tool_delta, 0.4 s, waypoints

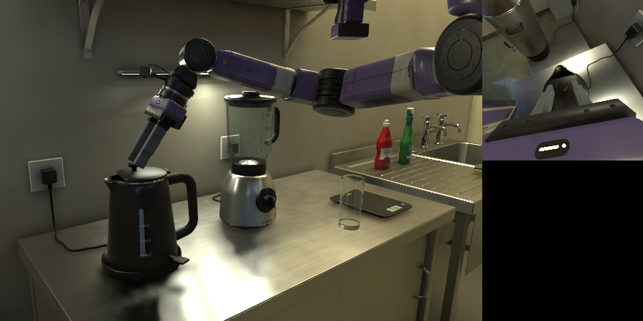R -222 211 853, -48 84 -27, -48 0 87, 42. Camera 1362, 0 24 97, 100 -2 0

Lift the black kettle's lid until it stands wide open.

R501500508500500500500
